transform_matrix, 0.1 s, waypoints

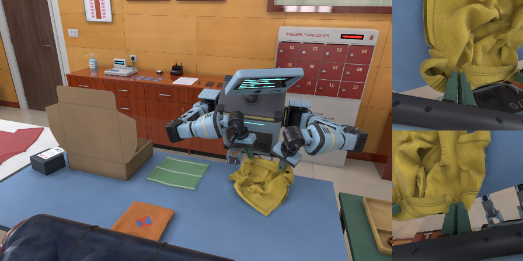R 374 48 879, -21 36 -91, -36 -89 -27, 3. L 433 196 878, -40 -12 -91, -36 -89 27, 4. Base. Camera 1572 163 1536, -87 -28 -41, -32 95 1
right matrix: 0.908 -0.363 -0.209 0.374 -0.274 -0.892 0.360 0.048 -0.317 -0.270 -0.909 0.879; gripper: 0.003
left matrix: 0.842 -0.364 -0.398 0.433 -0.440 -0.890 -0.117 0.196 -0.312 0.274 -0.910 0.878; gripper: 0.004
base: 0.000 0.000 0.000

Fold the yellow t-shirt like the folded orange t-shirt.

right matrix: 0.911 -0.367 -0.189 0.357 -0.286 -0.891 0.352 0.055 -0.298 -0.267 -0.917 0.854; gripper: 0.006
left matrix: 0.855 -0.366 -0.367 0.416 -0.438 -0.889 -0.135 0.203 -0.277 0.276 -0.920 0.854; gripper: 0.000
base: 0.000 -0.001 0.000
